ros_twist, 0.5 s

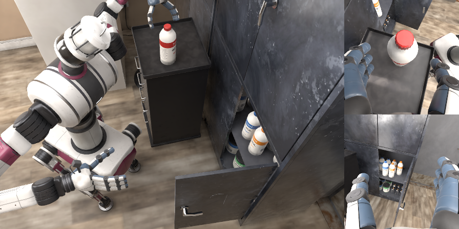R 474 -200 1098, 57 82 -7, 81 -54 24, 126, tips 0 -75 145, 23 74 147, 0 74 147, -23 74 147. L 188 551 1054, 56 -34 -76, -52 -85 0, 113, tips 0 66 145, 23 -65 147, 0 -65 147, -23 -65 147. Camera 866 -467 2081, -29 47 -84, 85 53 0

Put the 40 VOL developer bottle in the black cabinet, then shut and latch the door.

right_twist: {linear: {x: 0.000, y: 0.000, z: 0.000}, angular: {x: 0.00, y: 0.00, z: 0.00}}
right_gripper: {position: 0.126}
right_thumb: {thumb_x: 0.000, thumb_y: 0.000, thumb_z: 0.000}
right_index: {index_x: 0.000, index_y: 0.000, index_z: 0.000}
right_middle: {middle_x: 0.000, middle_y: 0.000, middle_z: 0.000}
right_ring: {ring_x: 0.000, ring_y: 0.000, ring_z: 0.000}
left_twist: {linear: {x: 0.060, y: -0.041, z: -0.128}, angular: {x: -0.01, y: 0.00, z: -0.06}}
left_gripper: {position: 0.098}
left_thumb: {thumb_x: 0.000, thumb_y: -0.021, thumb_z: 0.005}
left_index: {index_x: 0.000, index_y: 0.015, index_z: 0.002}
left_middle: {middle_x: 0.000, middle_y: 0.015, middle_z: 0.002}
left_ring: {ring_x: 0.000, ring_y: 0.015, ring_z: 0.002}
